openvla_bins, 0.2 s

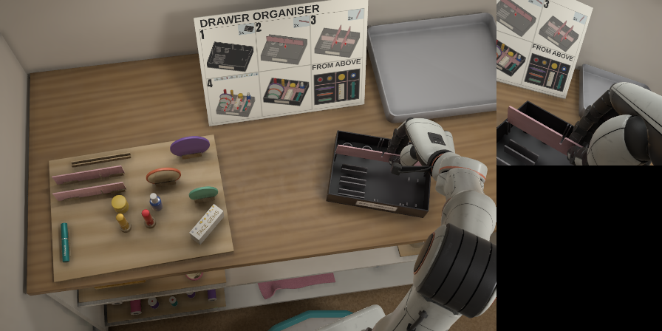R 355 -24 1438, -22 31 93, 13 -93 34, 0, tips 22 58 175, 29 78 177, 6 77 175, -14 57 94, -31 56 85. Base. Camera 1391, -1 -41 -91

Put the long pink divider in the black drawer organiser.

128 128 129 128 128 128 0 128 128 128 128 128 128 128 128 128 128 128 128 128 128 128 128 128 128
